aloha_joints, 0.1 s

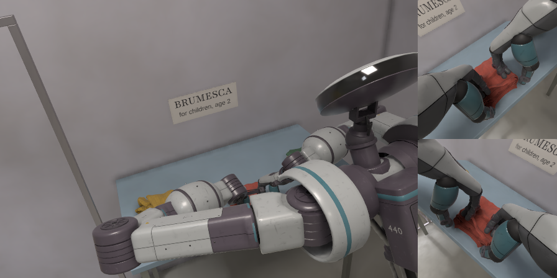R joints 97 33 -94 135 32 -87 97, 499 64 45, -8 13 -99, 99 15 -6, 36, tips 22 30 153, 30 86 155, 6 87 154. L joints 113 70 -111 140 40 -52 69, 504 171 43, -10 -11 -99, -94 35 6, 36, tips 22 -30 153, 30 -86 155, 6 -86 155. Torso joints 421. Base. Camera -385 609 1030, 80 -30 -53, -42 -90 -13
[1.979, 1.221, -1.931, 2.442, 0.701, -0.907, 1.199, 0.30, 0.022, -0.030, 0.153, 0.030, -0.086, 0.155, 0.006, -0.086, 0.155, 1.700, 0.576, -1.636, 2.360, 0.565, -1.522, 1.691, 0.31, 0.022, 0.030, 0.153, 0.030, 0.086, 0.155, 0.006, 0.087, 0.154, 0.421, 0.000, 0.000, 0.000]

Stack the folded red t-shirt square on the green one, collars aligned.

[2.023, 1.237, -1.908, 2.458, 0.776, -0.927, 1.164, 0.30, 0.022, -0.030, 0.153, 0.030, -0.086, 0.155, 0.006, -0.086, 0.155, 1.734, 0.580, -1.606, 2.378, 0.620, -1.541, 1.687, 0.31, 0.022, 0.030, 0.153, 0.030, 0.086, 0.155, 0.006, 0.087, 0.154, 0.421, 0.000, 0.000, 0.000]
